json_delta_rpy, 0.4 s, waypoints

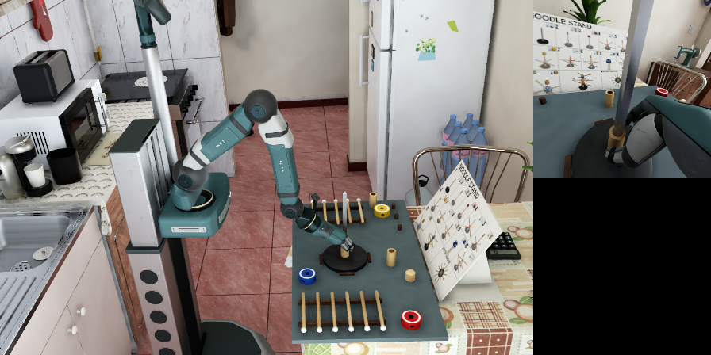R 548 -5 76, 34 40 -85, 77 -64 0, 23, tips 15 20 124, 15 74 125, 6 44 73. Base. Camera 531 -1474 1192, -13 86 -50, 99 11 -8

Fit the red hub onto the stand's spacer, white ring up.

{"arm": {"position": {"x": -15.0, "y": -22.2, "z": 12.4}, "rotation": {"roll": 0.0, "pitch": 0.0, "yaw": -2.5}, "grip": 0.50, "thumb": {"thumb_x": 0.0, "thumb_y": -17.0, "thumb_z": 0.0}, "index": {"index_x": 0.0, "index_y": 16.0, "index_z": 0.0}, "middle": {"middle_x": 0.0, "middle_y": 0.2, "middle_z": 0.8}}}
